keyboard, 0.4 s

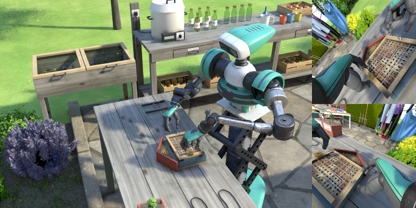R 58 1154 1620, 17 91 -39, -85 -7 -53, 43, tips 15 18 124, 24 76 125, 6 76 126, -10 40 66, -22 39 60. L 145 1133 1411, -1 100 1, 100 1 -6, 40, tips 15 -19 124, 24 -74 126, 7 -74 125, -10 -40 66, -21 -39 59. Base. Camera 1263, -2 52 86, 100 4 0

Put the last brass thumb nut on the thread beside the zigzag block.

R> a14 f17 w40 i4 q15 j3 x1 middle 0 -1 -1 little 1 1 0 L> x1
